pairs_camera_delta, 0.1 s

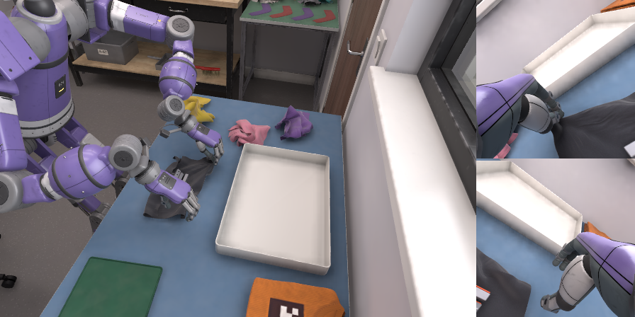R -161 135 833, -3 72 69, 97 18 -16, 55, tips 15 12 124, 21 82 126, 4 82 125, -13 82 122. L -87 5 1035, 13 74 66, -96 -6 26, 0, tips 17 -55 118, 23 -58 126, 5 -50 123, -13 -49 122. Base. Camera 762, 3 -72 -69

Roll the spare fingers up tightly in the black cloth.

R: position x=+0 y=+0 z=+0 grip=+1 thumb thumb_x=+0 thumb_y=+0 thumb_z=+0 index index_x=+0 index_y=-1 index_z=+0 middle middle_x=+0 middle_y=-1 middle_z=+0 ring ring_x=+0 ring_y=+0 ring_z=+0 | L: position x=+2 y=+3 z=+5 rotation rx=+0.5 ry=-1.0 rz=+1.0 thumb thumb_x=+3 thumb_y=-20 thumb_z=-12 index index_x=-4 index_y=+24 index_z=-11 middle middle_x=+0 middle_y=+6 middle_z=-3 ring ring_x=+0 ring_y=+0 ring_z=+0 | base forward=+0 left=+0 turn_left=+0.0
